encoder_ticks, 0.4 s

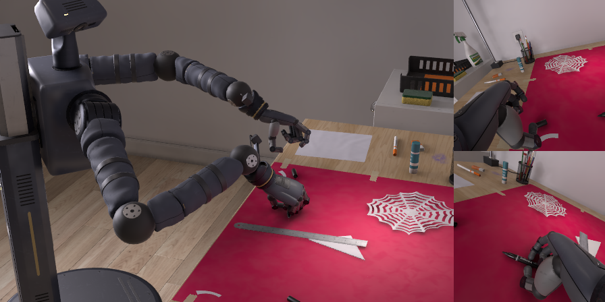R joints -12 66 20 113 54 -65 53, 493 -467 -3, 19 27 -94, 85 -52 3, 6, tips 18 31 106, 19 59 108, 6 45 63, -10 43 56, -22 42 51. L joints 91 -12 -94 62 -125 42 -103, 596 -289 72, 6 -45 -89, -92 33 -23, 29, tips 16 -17 107, 16 -77 108, 6 -44 74, -10 -40 66, -21 -40 59. Torso joints 479. Camera -291 -1861 885, 36 84 -41, 91 -41 -2
1906,2802,2278,3336,2665,1306,2651,6,18,31,106,19,59,108,6,45,63,-10,43,56,-22,42,51,3086,1913,975,2752,629,2529,880,29,16,-17,107,16,-77,108,6,-44,74,-10,-40,66,-21,-40,59,479

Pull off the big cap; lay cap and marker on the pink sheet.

1906,2820,2327,3361,2683,1266,2662,30,15,16,107,16,78,108,6,44,73,-10,42,62,-22,40,56,3103,2019,985,2991,361,2631,1124,29,16,-16,107,16,-77,108,6,-43,74,-10,-41,65,-21,-40,59,472
